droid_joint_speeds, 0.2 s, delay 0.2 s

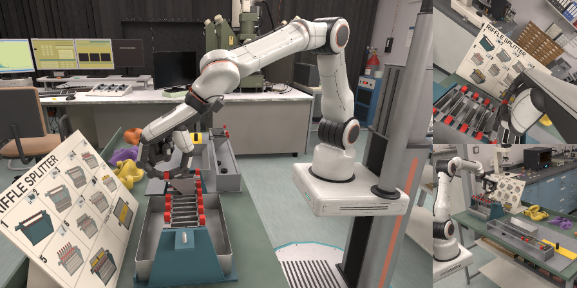R joints -34 18 89 -39 49 33, 653 342 185, 0 2 -100, 100 5 0, 0, tips 25 51 154, 26 79 156, 10 64 89, -15 61 79, -31 60 72. Torso joints 436. Base. Camera 555 970 509, -4 -94 -35, -100 4 1

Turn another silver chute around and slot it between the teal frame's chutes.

[-0.02, 0.03, 0.11, -0.05, -0.13, 0.16, 1.00, 0.000, 0.000, 0.000, 0.000, 0.000, 0.000, 0.000, 0.000, 0.000, 0.000, 0.000, 0.000, 0.000, 0.000, 0.000, 0.000, 0.000, 0.000, 0.00]
